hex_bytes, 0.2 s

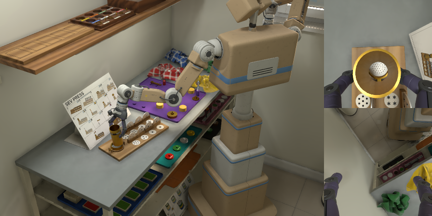R 700 957 2355, 0 100 0, -92 0 -39, 126, tips 0 -74 146, 0 74 147. L -254 1170 1615, -23 93 -27, -76 0 65, 51, tips 0 33 146, 0 -34 146. Base. Camera 1285, 0 53 85, 100 0 0

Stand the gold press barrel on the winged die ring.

800800800800800800000800800800800800800813808800800800800B6A800800800800800800800800800
